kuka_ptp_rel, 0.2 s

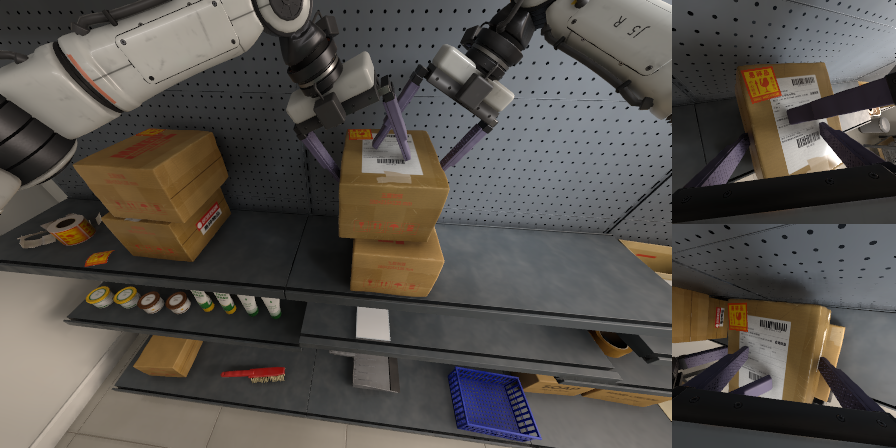R joints 103 25 -76 57 -69 94 40, 584 -101 1177, 5 46 -89, -1 -89 -46, 128. L joints 105 21 -80 79 102 -75 -124, 557 -24 1175, 26 -47 -85, -16 -88 44, 128. Torso joints 394. Base. Head 5 41. Camera 155 7 1371, 75 6 -66, 8 -100 0

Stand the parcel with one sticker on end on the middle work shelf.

R: PTP_REL {A1 -0.01, A2 0.10, A3 0.02, A4 0.12, A5 0.02, A6 -0.01, A7 0.02}
L: PTP_REL {A1 0.02, A2 -0.13, A3 -0.01, A4 -0.14, A5 -0.02, A6 -0.02, A7 -0.01}
SET_base({forward -0.5, left 0.0, turn_left -0.12})
